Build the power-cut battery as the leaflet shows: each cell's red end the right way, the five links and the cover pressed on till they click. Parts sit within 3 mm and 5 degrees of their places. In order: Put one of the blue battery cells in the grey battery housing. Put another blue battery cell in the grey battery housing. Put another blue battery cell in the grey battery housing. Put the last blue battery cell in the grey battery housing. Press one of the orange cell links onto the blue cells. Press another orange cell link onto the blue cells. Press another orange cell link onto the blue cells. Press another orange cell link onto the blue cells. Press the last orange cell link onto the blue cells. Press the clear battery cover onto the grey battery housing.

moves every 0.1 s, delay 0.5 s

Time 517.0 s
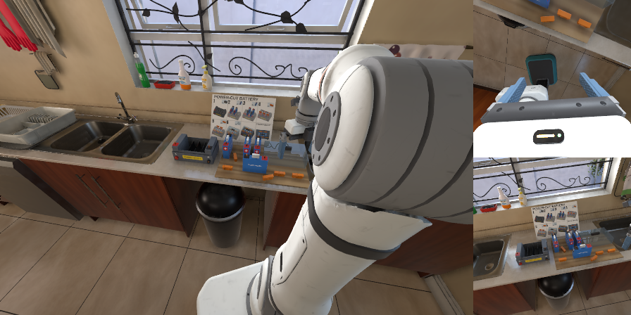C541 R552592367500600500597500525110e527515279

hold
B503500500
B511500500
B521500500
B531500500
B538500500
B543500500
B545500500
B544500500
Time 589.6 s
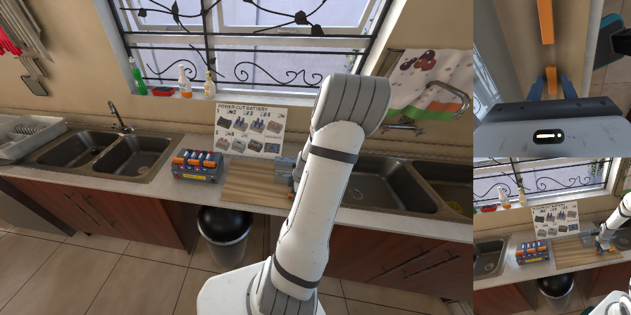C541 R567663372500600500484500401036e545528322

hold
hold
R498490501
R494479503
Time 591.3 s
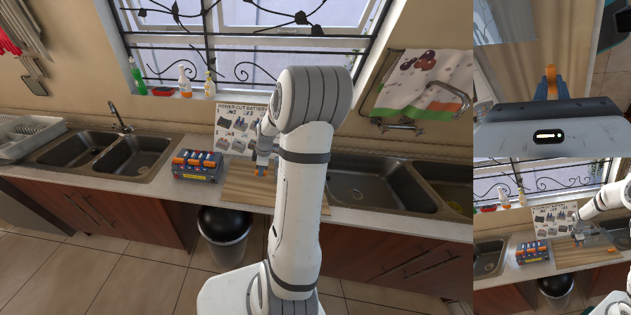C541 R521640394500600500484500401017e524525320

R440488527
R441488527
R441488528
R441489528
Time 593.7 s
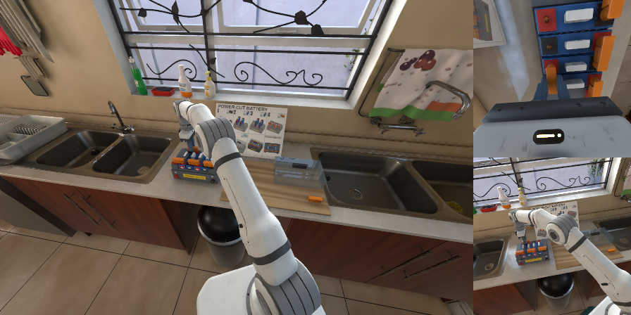C541 R440638432500600500483500401017e484564351

R500506500
R500499500
R500497500
hold
R500497500500500500500
hold
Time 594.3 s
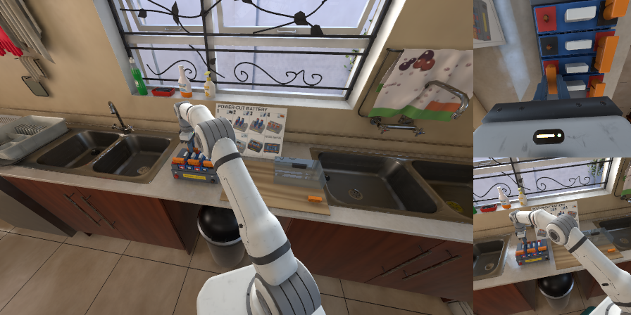C541 R440638432500600501483501401017e484564352

hold
R500497500500500500511
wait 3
R501499500
R500491500
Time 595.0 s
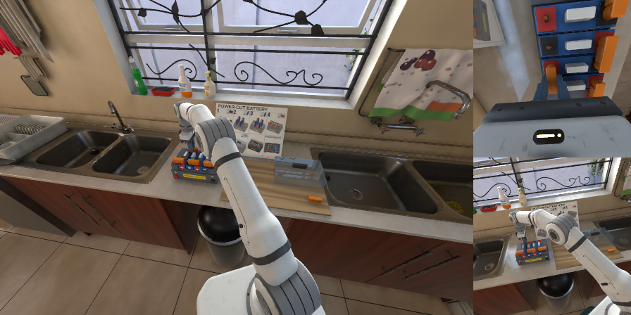C541 R440638431500600500483500401017e484563351

R502481499
R511477495
R523479490500500500508
R539488483
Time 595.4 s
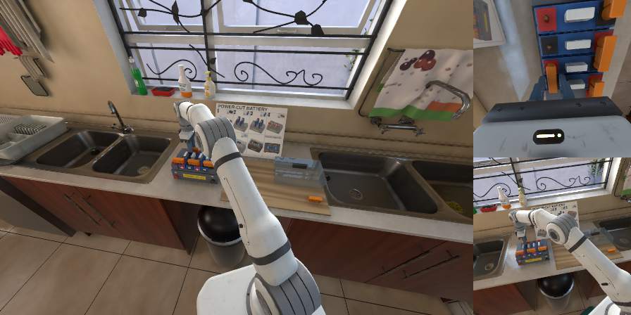C541 R440637432500600500483500401028e485563351

R553497478
R560504475
R561507474
R560509474
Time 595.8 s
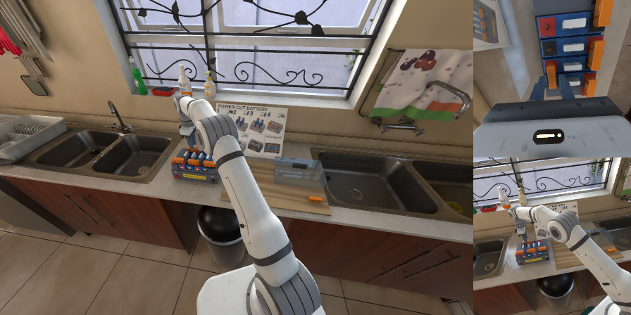C541 R445629430500600500483500401028e488557348

R560510474
R560510475
R560510475
R560510475
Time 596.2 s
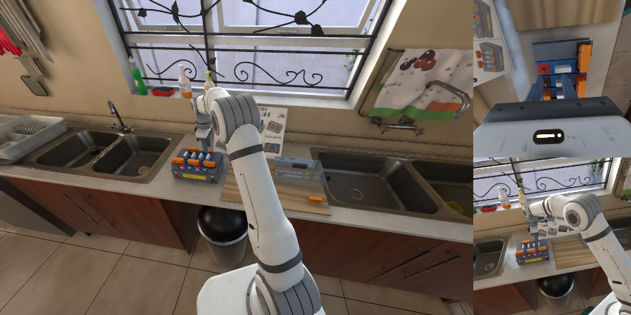C541 R469630420499600500484500401036e501540338

R560510475
R560510475
R560509475
R560509475
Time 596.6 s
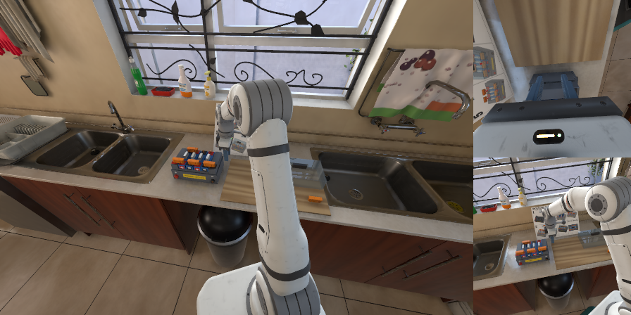C541 R495634409499600500483500401036e514531329

R560510475
R559510475
R560510475
R560510475
